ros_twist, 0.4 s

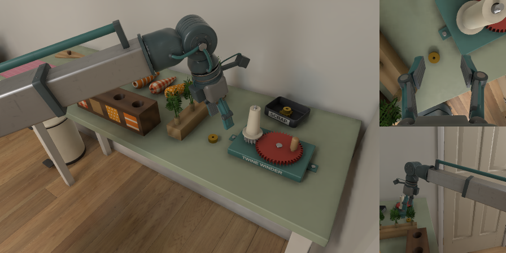R 677 -545 93, 23 -13 -96, -48 -88 0, 57. Base. Camera 208 -781 492, 63 45 -63, 53 -84 -7

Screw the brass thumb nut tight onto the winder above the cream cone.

twist: {linear: {x: 0.002, y: 0.041, z: -0.049}, angular: {x: 0.22, y: 0.40, z: 0.06}}
gripper: {position: 0.057}
cmd_vel: {linear: {x: 0.000, y: 0.000}, angular: {z: 0.000}}
